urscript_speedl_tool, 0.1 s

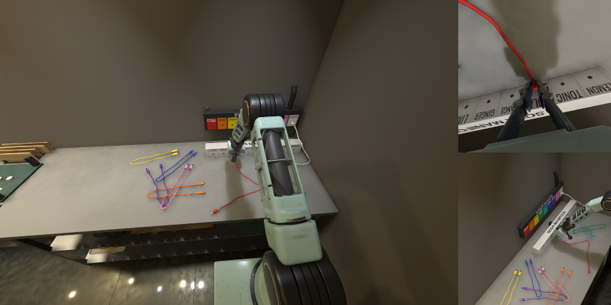R 35 708 717, -3 87 48, -100 1 -8, 14. Base. Head -4 44. Camera 757, 0 69 72, 100 0 0

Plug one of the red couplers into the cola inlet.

speedl(in_tool([-0.041, 0.003, 0.013, 0.00, -0.05, 0.00]), a=5)
rq_move(255)
set_base([0.000, 0.000, 0.00])
set_head([0.00, 0.00])
